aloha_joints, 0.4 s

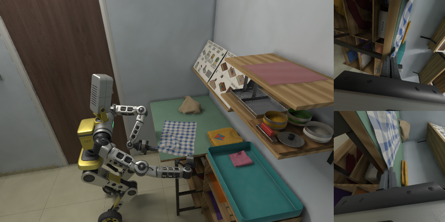R joints 63 32 -55 30 140 -68 -5, 656 -230 785, 43 87 -26, 11 23 97, 2. L joints 90 -12 -125 110 14 -103 39, 409 -97 785, 95 -17 -25, 25 -4 97, 2. Torso joints 255. Base. Camera 345 -1209 1826, 12 84 -53, 98 -17 -5
[1.574, -0.212, -2.182, 1.925, 0.236, -1.793, 0.684, 0.02, 1.097, 0.552, -0.964, 0.529, 2.442, -1.180, -0.090, 0.02, 0.255, 0.000, 0.000, 0.000]

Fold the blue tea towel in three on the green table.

[1.686, -0.085, -2.047, 2.053, 0.351, -1.670, 0.580, 0.00, 1.148, 0.667, -1.041, 0.811, 2.329, -1.033, 0.169, 0.00, 0.255, 0.000, 0.000, 0.000]
